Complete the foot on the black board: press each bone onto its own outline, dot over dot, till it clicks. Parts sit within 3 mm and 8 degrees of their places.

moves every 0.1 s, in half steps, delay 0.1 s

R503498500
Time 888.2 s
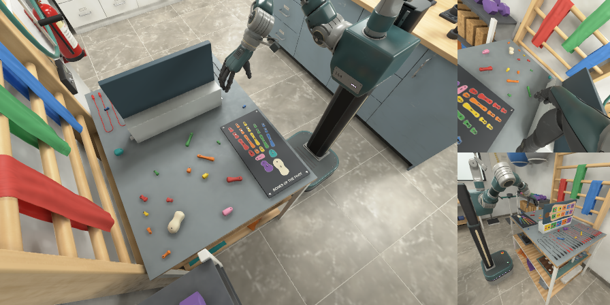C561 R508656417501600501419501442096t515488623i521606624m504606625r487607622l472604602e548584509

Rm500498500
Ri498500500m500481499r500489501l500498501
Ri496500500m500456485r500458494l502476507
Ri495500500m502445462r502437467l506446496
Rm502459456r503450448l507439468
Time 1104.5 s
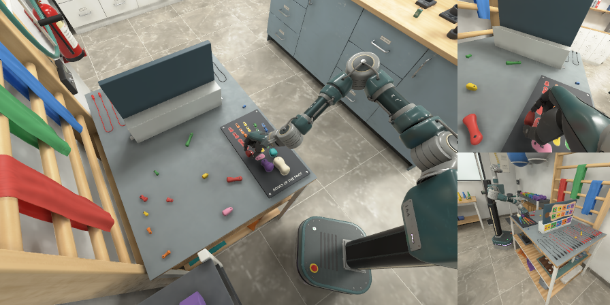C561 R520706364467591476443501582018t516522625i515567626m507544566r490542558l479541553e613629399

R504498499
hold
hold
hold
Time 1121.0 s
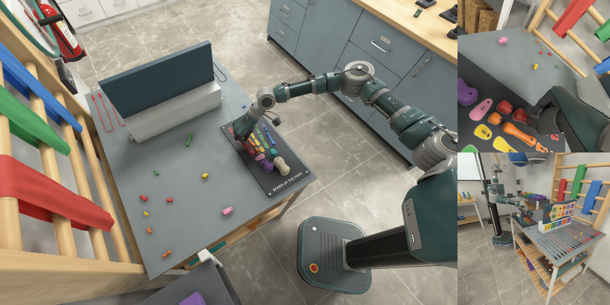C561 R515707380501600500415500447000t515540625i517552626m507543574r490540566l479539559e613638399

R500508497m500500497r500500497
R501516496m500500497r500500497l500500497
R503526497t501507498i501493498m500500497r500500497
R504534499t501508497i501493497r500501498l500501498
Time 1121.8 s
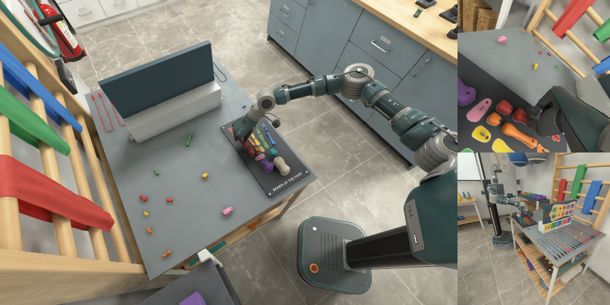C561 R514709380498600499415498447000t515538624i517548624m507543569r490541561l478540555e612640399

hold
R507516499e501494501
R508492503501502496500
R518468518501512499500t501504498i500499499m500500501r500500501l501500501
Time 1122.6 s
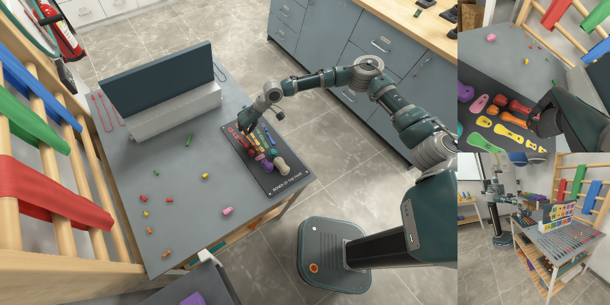C561 R521701389500600500407500464000t515535624i516555626m507543572r490540564l478540557e623634403

R562492588500546500500l500499501e569492513
R549496570501536499500e552494507
R536496551501526499500e534498503
R521500524500514500500l501500501e520502503
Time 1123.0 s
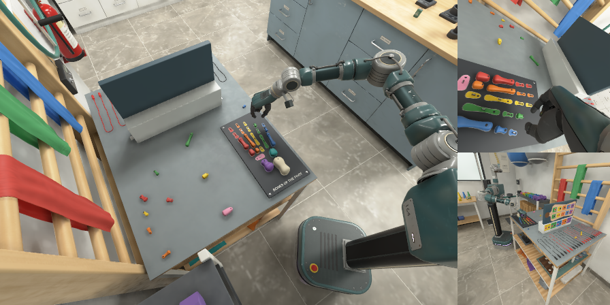C561 R534698409500600500400500497011t515528624i515565625m507543574r490540566l478539559e638633406

R508498506500506500500e506502500
Re497500500
R500498497
B501500501
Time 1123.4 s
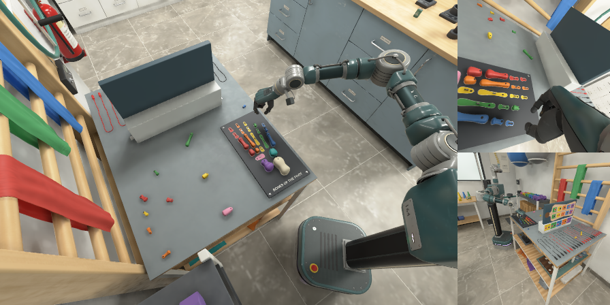C561 R536698413500600500400500504011t515528624i515565625m507543574r490540566l479539560e641633406

B506501507
B515502518
B526504531
B537506542
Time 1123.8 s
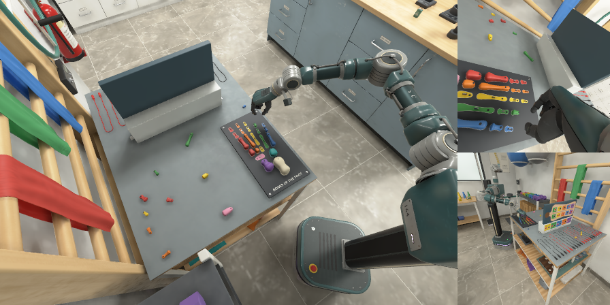C561 R531698410500600500400500502011t515528624i515565625m507543574r490540566l479539560e635633406

B544508550
B548509555
B550509558
B549509557
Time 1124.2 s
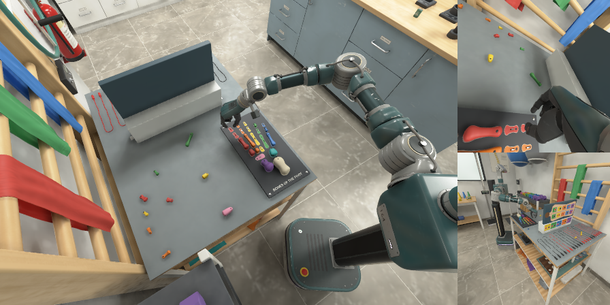C561 R494699391500600500401500487011t515528624i515565625m507543574r490540566l479539560e599633402

B545508553
B539507546
B531506536
B522504525
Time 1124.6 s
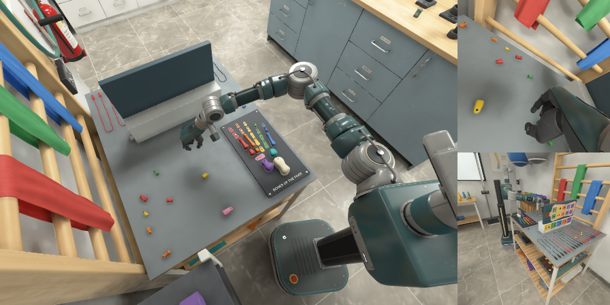C561 R458699363501600500404501471011t515528624i515565625m507543574r490540566l479539560e559633391

B511502513
hold
hold
hold
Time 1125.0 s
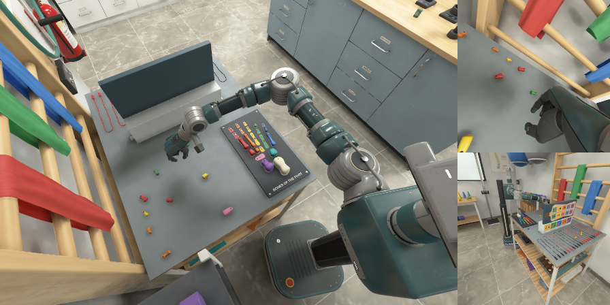C561 R448699354501600500406501466011t515528624i515565625m507543574r490540566l479539560e548633387

hold
hold
hold
hold
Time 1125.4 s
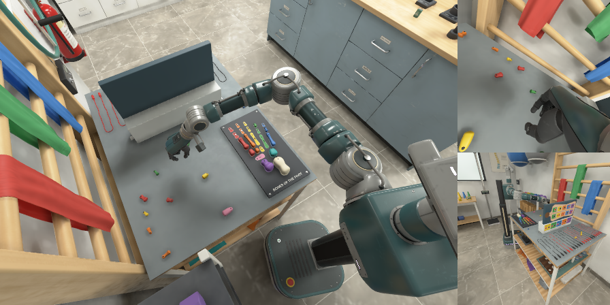C561 R448699354500600500406500467011t515528624i515565625m507543574r490540566l479539560e548633387

hold
R506498517500508500500
R510500538500518500500
R515502561500528500500
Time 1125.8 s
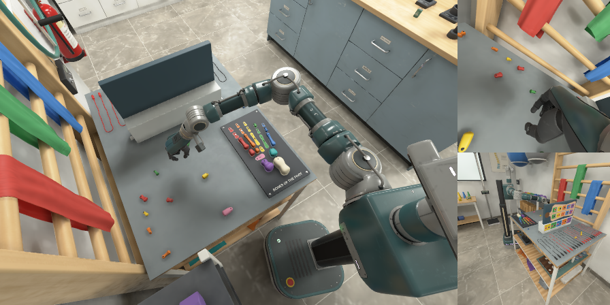C561 R448699355501600500405500469011t515528624i515565625m507543574r490540566l479539560e548633387

R518504575500536500500
R521510592501542501500
R521518598501546501500
R519524588500542500500
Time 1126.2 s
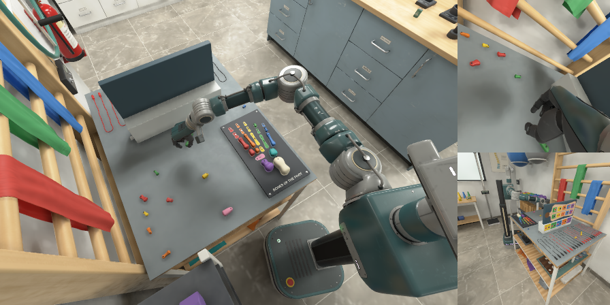C561 R451700372500600500400500494011t515528624i515565625m507543574r490540566l479539560e555633390

R515530572500536500500
R511528548501528501500
R510524530501520501500
R506512514
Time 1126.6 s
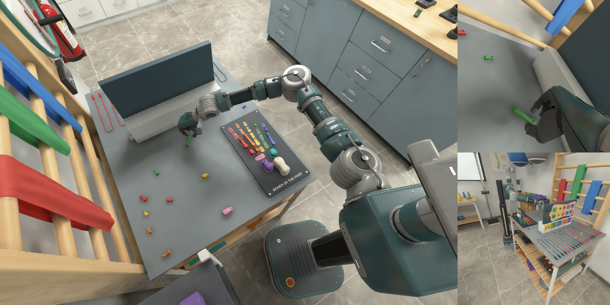C561 R454706388500600500402500521011t515528624i515565625m507543574r490540566l479539560e558634391

hold
hold
R501498496
R500500494
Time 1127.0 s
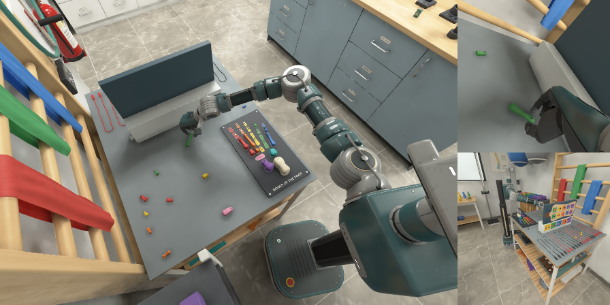C561 R454708390500600500403500525011t515528624i515565625m507543574r490540566l479539560e558635391

R492510494501500499500
R484520493
R486524491
R496522496
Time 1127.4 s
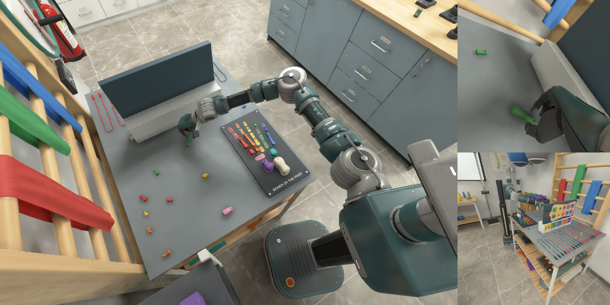C561 R452711389500600500403500525011t515528624i515565625m507543574r490540566l479539560e555635390

R503516497
R504508499t500503500i500497500
R504504499t500505500i500495500
R504502499
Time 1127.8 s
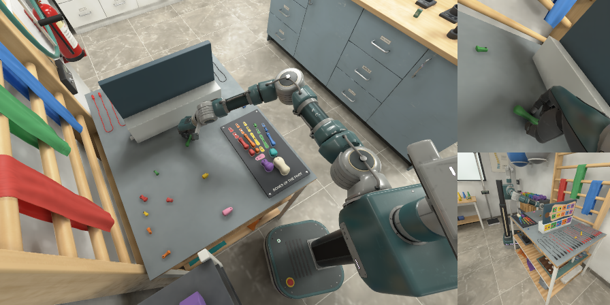C561 R452715389500600500403500525009t515529624i515564625m507543574r490540566l479539560e553636389

Rt500504500i500495500
Rt500504500i501494500
Rt500504500i501494500
R503502497t500504500i501493500
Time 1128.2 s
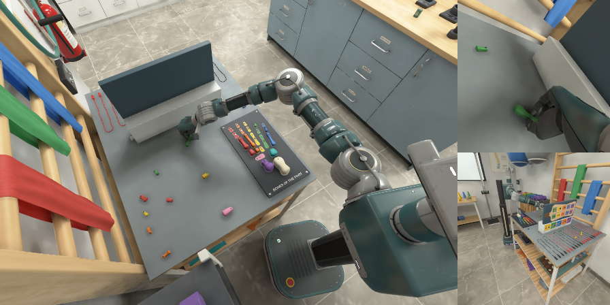C561 R452715389500600500403500525001t515535624i516559626m507543574r490540566l479539560e553636389

Rt500502500i500496499
Rt501506498i501492497m500500499r500500498l500500499
R504500499t501509497i502490496m500500497r500500497l500500497
R504482499500498500500i502491496
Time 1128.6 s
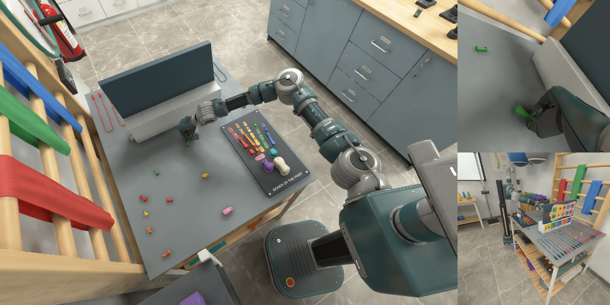C561 R452715389500600500403500525000t515535625i516557626m507543573r490540565l479539559e553636389

R509460497500496500500t501510497i502489497m500500497r500500497l501500497
R528440495500492500500m500500497r500500497
R554434492500484500500m500500497l501501498
R585444492500480500500m500500497r500500497l500500498
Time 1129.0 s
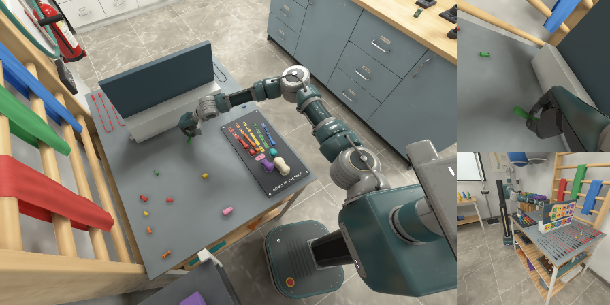C561 R455706389500600501402500521000t515536624i516556626m507544569r490540561l479539555e557635390

R610460489499476499500
R623478488499476499500m500500497r500501497l500500498
R626490488499476499500
R627496487499474499500m500500497r500501498l500501498
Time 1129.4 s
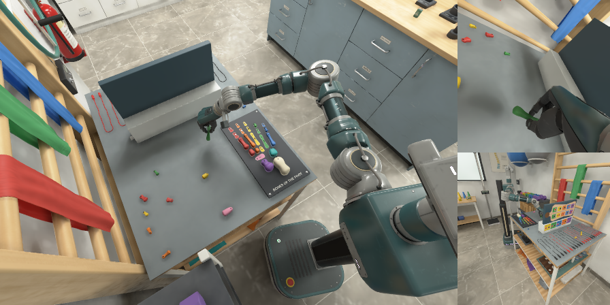C561 R479699387500600500400500504000t515535624i516556626m507544566r490540558l479540553e580633395

R627500487499474499500
R627504487499476499500
R626508488499476499500m500501499r499501499l500501499
R625512489499474499500
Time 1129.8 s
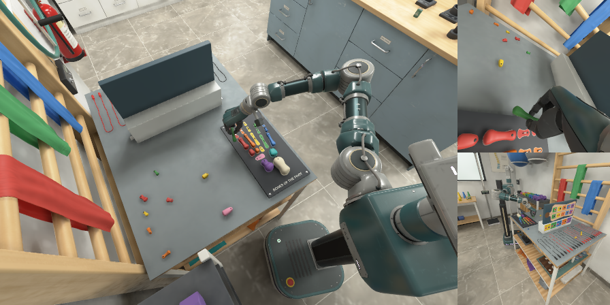C561 R506699385500600500401501485000t515535624i516556626m507544564r490541557l478541552e606631392

R622518489499476499500
R605520489499478499500t502510497r500502499e598578445
R588520489499482499500
R565520492499486499500
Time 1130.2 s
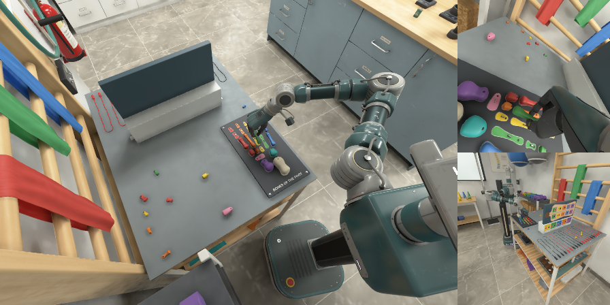C561 R530702383500600500405500469000t515535624i516556626m507545563r490543556l478542551e629636382

R545516495500490497500
R520508497
R504502499
hold
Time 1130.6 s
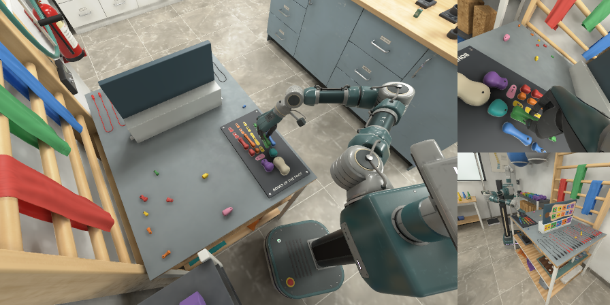C561 R538705383501600500407501463000t515535624i516556626m507545563r490543556l478542551e637640376

hold
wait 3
R496500499
hold
hold
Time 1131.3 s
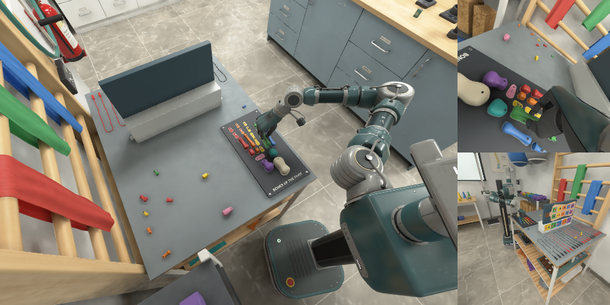C561 R538705383501600500407501463000t515535624i516556626m507545563r490543556l478542551e637640376

hold
R497502503500502500500
R496504507500506500500
R497510506
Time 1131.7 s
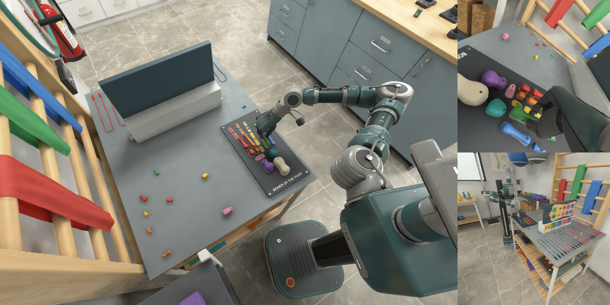C561 R538705384501600499406501465000t515535624i516556626m507545563r490543556l478542551e636640377

R500514500
R500516497
R499518499e494496506
R497516500e491490508
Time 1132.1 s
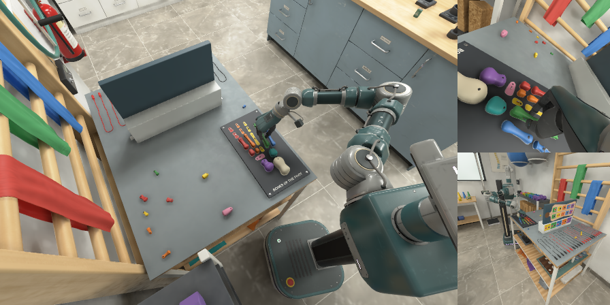C561 R538708384501600500406501466000t515535624i516556626m507545563r490543556l478542551e636641377

R497512500e491488508
R499508499e496496504
R499506499e497500503
R499504499
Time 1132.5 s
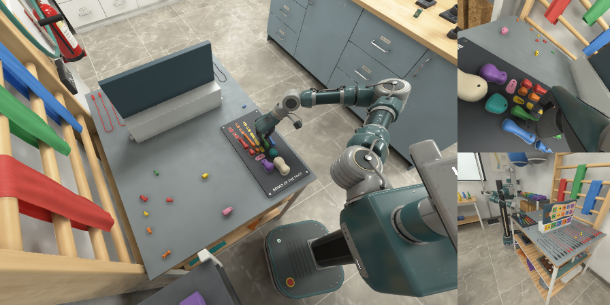C561 R538711385501600499406501466000t515535624i516556626m507545563r490543556l478542551e635639378

hold
hold
Rt501505499i501495499
Rt500499500i500499500
Ri500501500
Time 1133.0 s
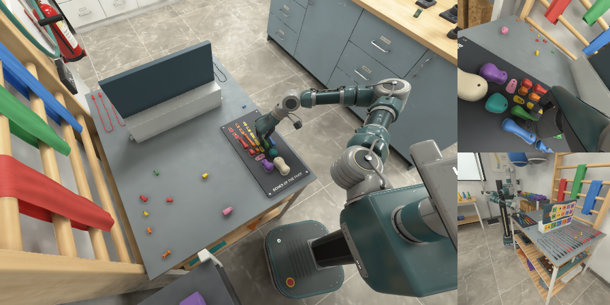C561 R538711385501600499406501466000t516535625i517556626m507545563r490543556l478542551e635639378

Rt500499500i500502500
Rt500498500i500502500
Rt500498500i499503500
Rt500496499i499504499
